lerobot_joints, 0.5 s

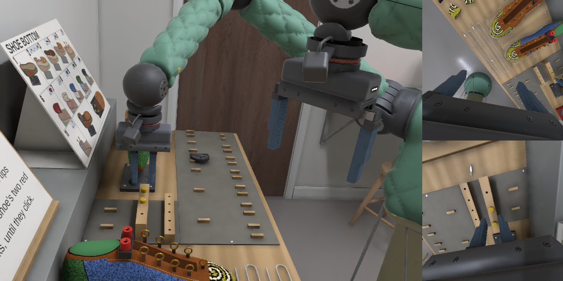R joints -33 130 20 101 -59 66 -26, 750 -497 106, 0 0 -100, 75 -66 0, 25. L joints 115 14 -91 83 -67 98 -110, 770 -115 317, 0 0 -100, 0 -100 0, 110. Torso joints 529. Camera 1215 82 524, -70 -59 -40, -67 73 10
{"right_j1.pos": -33.4, "right_j2.pos": 130.3, "right_j3.pos": 19.8, "right_j4.pos": 100.9, "right_j5.pos": -59.3, "right_j6.pos": 65.9, "right_j7.pos": -25.6, "right_grip.pos": 22, "left_j1.pos": 115.0, "left_j2.pos": 14.2, "left_j3.pos": -91.0, "left_j4.pos": 82.5, "left_j5.pos": -66.9, "left_j6.pos": 97.9, "left_j7.pos": -110.2, "left_grip.pos": 100, "t1.pos": 529.5}

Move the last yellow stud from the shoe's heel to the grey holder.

{"right_j1.pos": -21.6, "right_j2.pos": 125.3, "right_j3.pos": 16.9, "right_j4.pos": 99.5, "right_j5.pos": -58.8, "right_j6.pos": 77.0, "right_j7.pos": -30.8, "right_grip.pos": 22, "left_j1.pos": 115.0, "left_j2.pos": 14.1, "left_j3.pos": -91.0, "left_j4.pos": 82.3, "left_j5.pos": -66.9, "left_j6.pos": 97.9, "left_j7.pos": -110.4, "left_grip.pos": 100, "t1.pos": 528.5}
